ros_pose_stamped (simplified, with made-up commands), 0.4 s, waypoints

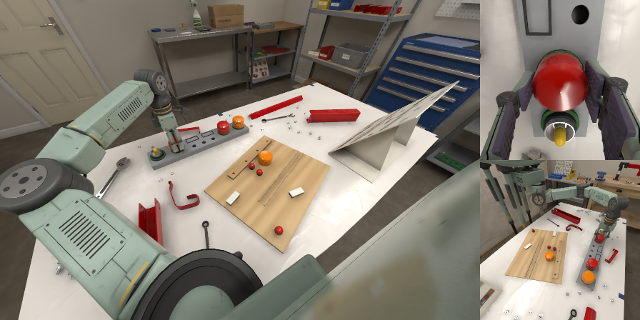R 796 -46 61, 0 0 -100, -100 -5 0, 55. Base. Head -29 48. Camera 224 -38 506, 59 -32 -74, -48 -88 0
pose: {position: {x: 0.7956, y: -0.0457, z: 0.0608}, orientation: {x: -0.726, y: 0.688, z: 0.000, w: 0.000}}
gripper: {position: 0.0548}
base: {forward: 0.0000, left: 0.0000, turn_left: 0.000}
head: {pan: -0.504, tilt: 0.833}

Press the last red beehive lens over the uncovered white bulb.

pose: {position: {x: 0.7956, y: -0.0457, z: 0.0638}, orientation: {x: -0.726, y: 0.688, z: 0.000, w: 0.000}}
gripper: {position: 0.0690}
base: {forward: -0.0005, left: -0.0004, turn_left: 0.000}
head: {pan: -0.502, tilt: 0.833}
